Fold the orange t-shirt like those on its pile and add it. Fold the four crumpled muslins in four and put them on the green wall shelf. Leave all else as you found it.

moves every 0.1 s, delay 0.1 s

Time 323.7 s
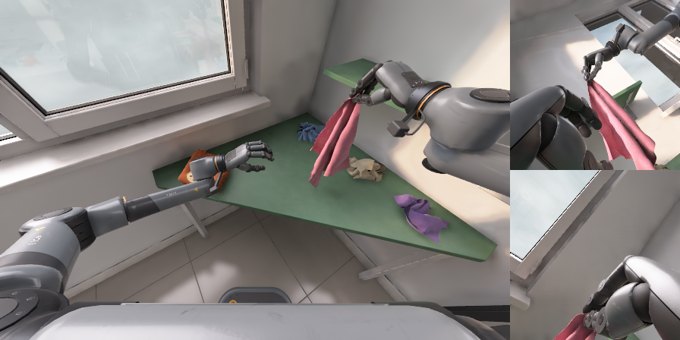C551 R568554354482570569482429568000t516540624i524551625m506551626r487548621e630540230 L510612347589542515459591493041t516482623i526424625m506424624r485424621e402592278 E500550

hold
hold
hold
hold
hold
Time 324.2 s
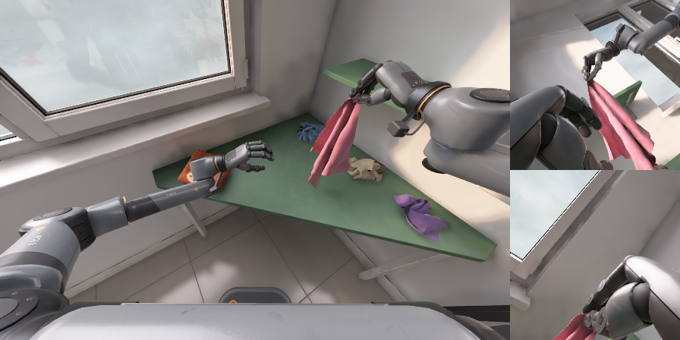C551 R568554354482570569482429568000t516540624i524551625m506551626r487548621e630540230 L510612347589542515459591493041t516482623i526424625m506424624r485424621e402592278 E500550

hold
hold
hold
hold
hold
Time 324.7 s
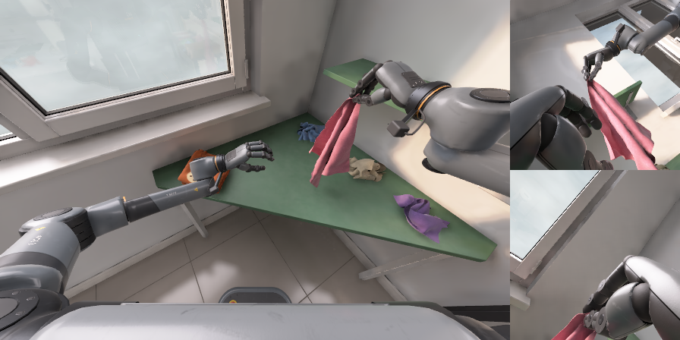C551 R568554354482570569482429568000t516540624i524551625m506551626r487548621e630540230 L510612347589542515459591493041t516482623i526424625m506424624r485424621e402592278 E500550

hold
hold
hold
hold
hold
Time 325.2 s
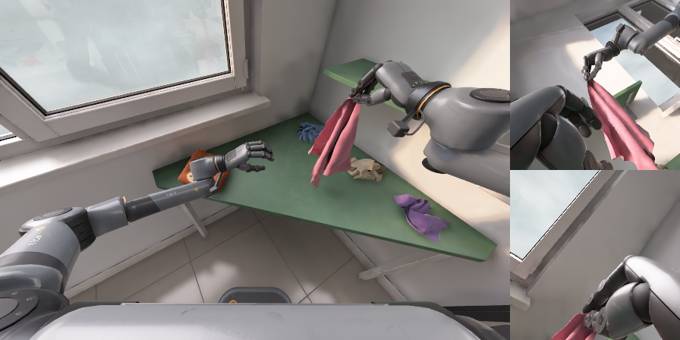C551 R568554354482570569482429568000t516540624i524551625m506551626r487548621e630540230 L510612347589542515459591493041t516482623i526424625m506424624r485424621e402592278 E500550

hold
hold
hold
hold
hold
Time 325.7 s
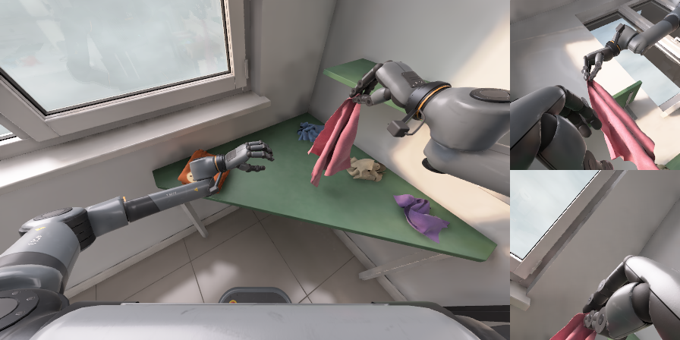C551 R568554354482570569482429568000t516540624i524551625m506551626r487548621e630540230 L510612347589542515459591493041t516482623i526424625m506424624r485424621e402592278 E500550

hold
hold
hold
hold
hold
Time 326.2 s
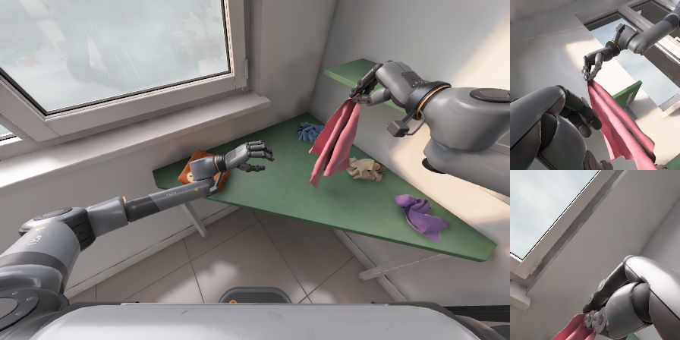C551 R568554354482570569482429568000t516540624i524551625m506551626r487548621e630540230 L510612347589542515459591493041t516482623i526424625m506424624r485424621e402592278 E500550

hold
hold
hold
hold
hold
